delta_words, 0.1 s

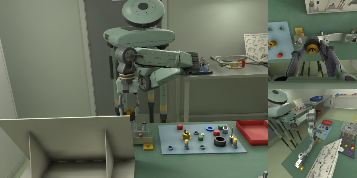R -39 418 933, 0 100 0, -100 0 9, 48. Base. Camera 1425, -2 32 95, 100 5 0

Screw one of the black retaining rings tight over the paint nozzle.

R right 1 down 1 near 1 cw 19 close 10 B500500500
